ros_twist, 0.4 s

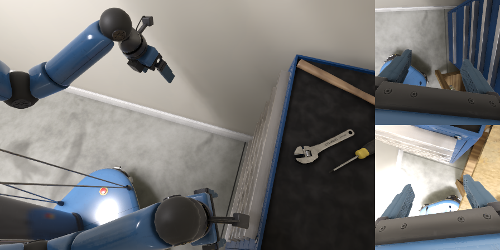R 545 -257 1046, 33 -2 -94, -21 -98 -6, 94. L 545 206 1046, 30 -2 -95, 57 -80 20, 94. Camera 493 -302 1700, 11 42 -90, 94 -35 -5

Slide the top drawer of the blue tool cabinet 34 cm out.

right_twist: {linear: {x: 0.125, y: -0.012, z: 0.075}, angular: {x: 0.04, y: -0.35, z: -0.10}}
right_gripper: {position: 0.094}
left_twist: {linear: {x: 0.058, y: -0.124, z: 0.076}, angular: {x: -0.30, y: -0.23, z: 0.06}}
left_gripper: {position: 0.048}
